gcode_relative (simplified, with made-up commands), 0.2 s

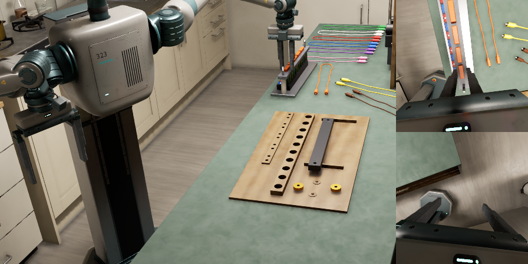R 457 -392 268, 0 0 -100, 0 -100 0, 128. L 176 701 105, 0 0 -100, 89 45 0, 29. Base. Camera 1668 -799 960, -73 50 -47, 61 78 -11

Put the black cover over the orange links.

T1 G91 G1 X-0.4 Y-0.2 Z0.1
T2 G91 G1 X-0.1 Y0.0 Z0.5
